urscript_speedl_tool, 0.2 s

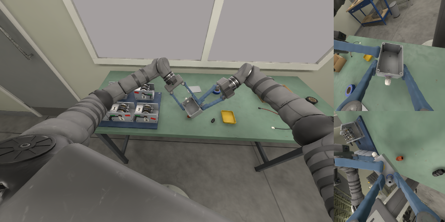R 184 457 418, -77 57 -27, 63 76 -19, 28. L 125 480 450, 63 63 -46, -77 57 -27, 69. Camera 571, 0 77 63, 100 0 0

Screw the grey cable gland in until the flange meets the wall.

speedl(in_tool([0.004, 0.003, 0.001, -0.01, 0.00, -2.15]), a=5) # right
rq_move(198) # right
speedl(in_tool([0.000, 0.000, 0.000, 0.00, 0.00, 0.00]), a=5) # left
rq_move(133) # left
